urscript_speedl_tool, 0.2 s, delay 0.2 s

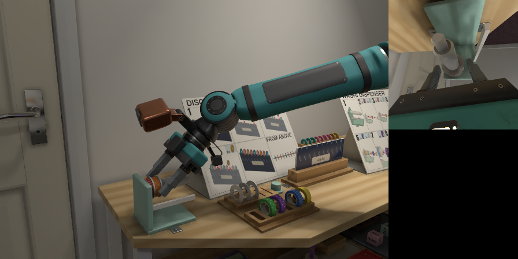R -85 277 646, -66 71 -24, 51 19 -84, 62. Base. Camera 371, 0 22 97, 100 0 0

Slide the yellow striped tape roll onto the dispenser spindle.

speedl(in_tool([0.035, 0.002, -0.202, -0.03, -0.05, 0.04]), a=5)
rq_move(110)
set_base([0.000, 0.000, 0.00])
